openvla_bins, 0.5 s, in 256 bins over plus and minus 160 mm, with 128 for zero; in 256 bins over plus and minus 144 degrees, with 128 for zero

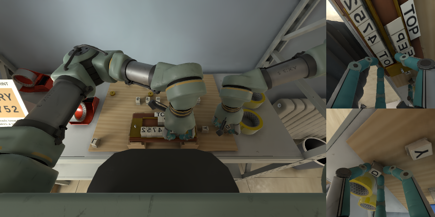R 262 70 560, 25 52 82, -45 -68 57, 27, tips 0 -34 147, 14 7 147, -13 8 147. L 49 89 463, 2 59 81, -2 -81 59, 36, tips 0 44 144, 14 -7 147, -15 -9 147. Base. Head 0 54. Camera 1424, 0 -58 -81

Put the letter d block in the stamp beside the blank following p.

128 128 128 128 128 128 49 128 128 128 128 128 128 128 128 128 128 128 128 128 128 128 53 128 125 129 126 129 128 130 129 128 128 128 128 128 128
